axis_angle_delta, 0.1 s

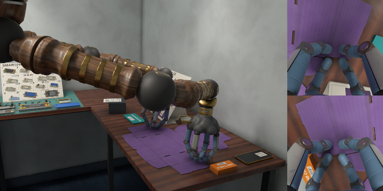R 757 -347 22, -15 -7 -99, 90 41 -17, 30, tips 0 -25 179, 25 -1 179, 0 25 179, -24 0 179. L 785 60 23, -14 17 -98, -84 51 20, 30, tips 0 25 179, 25 1 179, 0 -25 179, -24 0 178. Base. Camera 60 -1077 538, 49 83 -25, 86 -50 1

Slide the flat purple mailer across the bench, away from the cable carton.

right position: -0.2 0.0 0.0; rotation: -0.71 0.57 0.42 0.2; thumb: 0.0 0.0 0.0; index: 0.4 -0.1 0.2; middle: 0.0 0.0 0.0; ring: 0.0 0.0 0.0
left position: -0.3 0.1 -0.2; rotation: 0.78 0.47 -0.40 0.3; gripper: 3.1; index: 0.7 0.1 0.3; middle: 0.0 -0.1 0.0; ring: 0.0 0.0 0.0
base: -5.0 2.1 -1.1
